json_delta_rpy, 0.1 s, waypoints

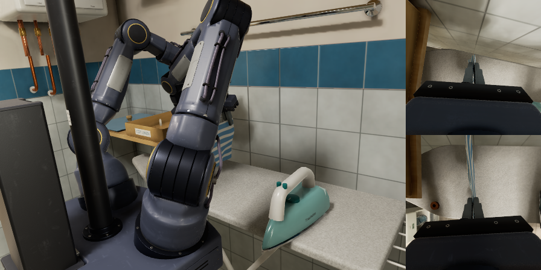R 407 116 1076, 42 7 -91, 17 -99 0, 3. L 617 152 1074, 42 7 -91, 17 -99 0, 3. Base. Camera -267 -612 1354, 67 70 -27, 71 -70 -8

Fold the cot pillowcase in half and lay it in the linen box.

{"right": {"position": {"x": 24.0, "y": -20.9, "z": 70.2}, "rotation": {"roll": -0.1, "pitch": 0.1, "yaw": 2.0}, "grip": 0.05}, "left": {"position": {"x": 20.0, "y": -2.7, "z": 70.5}, "rotation": {"roll": 0.4, "pitch": 0.1, "yaw": 2.1}, "grip": 0.04}, "base": {"forward": -0.1, "left": 0.0, "turn_left": 0.0}}
